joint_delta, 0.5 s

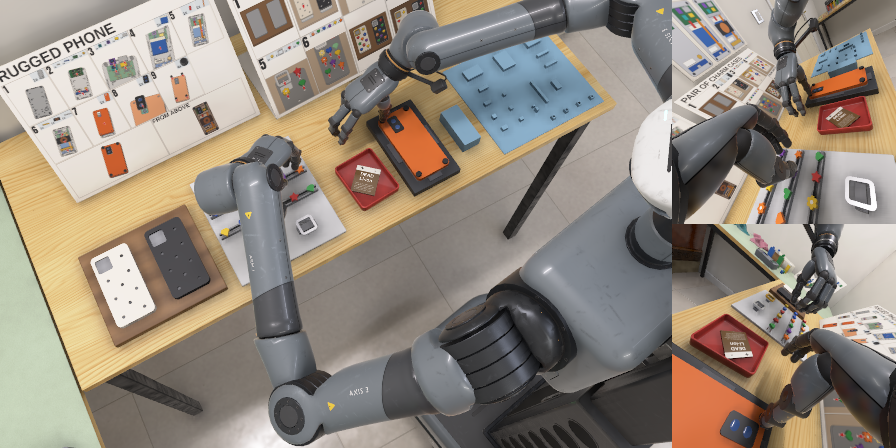R joints 72 47 -81 94 106 -35 -34, 573 18 55, 3 13 -99, 15 98 13, 88, tips 17 -5 124, 28 99 125, 6 99 125, -13 40 66. L joints 19 50 -12 108 84 -70 -31, 558 211 105, 4 -18 -98, -49 86 -17, 21, tips 17 -28 123, 25 -66 125, 6 -65 125, -14 -66 121. Torso joints 629. Base. Camera 62 438 1147, 32 -21 -93, -61 -79 -3

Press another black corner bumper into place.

R525556432647397586644498t501502500i500500500m500501500r500500500 L500500500500500500500501t500500500i500500500m500500500r500500500 B500500500
